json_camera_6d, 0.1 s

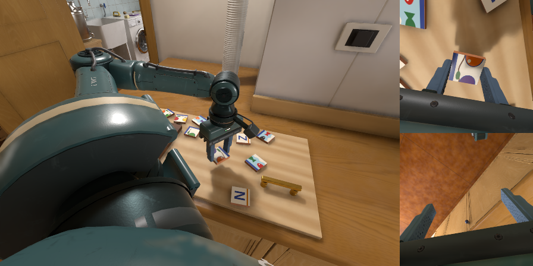R 371 241 -56, 0 75 66, -50 -57 65, 110. L 56 59 525, 0 76 65, -83 36 -42, 49. Base. Head 60 41. Camera 1368, 0 -75 -66
{"right": {"position": [0.371, 0.241, -0.056], "rotation": [-0.864, 0.331, -0.379, -0.503, -0.570, 0.650], "gripper": 0.110}, "left": {"position": [0.056, 0.059, 0.525], "rotation": [0.555, 0.541, -0.632, -0.832, 0.358, -0.425], "gripper": 0.049}, "base": [0.000, 0.000, 0.000], "head": [1.044, 0.719]}

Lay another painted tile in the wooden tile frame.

{"right": {"position": [0.371, 0.241, -0.056], "rotation": [-0.864, 0.331, -0.379, -0.503, -0.569, 0.650], "gripper": 0.110}, "left": {"position": [0.009, 0.032, 0.557], "rotation": [0.639, 0.505, -0.580, -0.769, 0.417, -0.485], "gripper": 0.042}, "base": [0.000, 0.000, 0.000], "head": [1.041, 0.719]}
